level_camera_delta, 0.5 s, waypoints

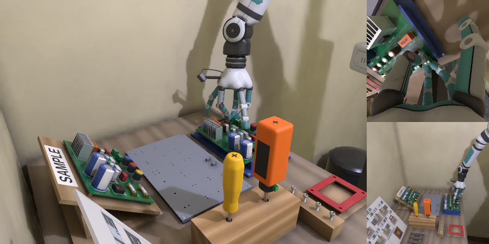R 140 385 790, -5 98 -18, 85 13 50, 8, tips 0 -13 145, 89 -29 145, 6 10 145, -7 9 145, -94 -31 144. Base. Camera 420, -1 45 89, 100 3 0

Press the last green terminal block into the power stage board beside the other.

R499481500500500500504t500498500i502500499m502502499r498502500l499500499 B500500500
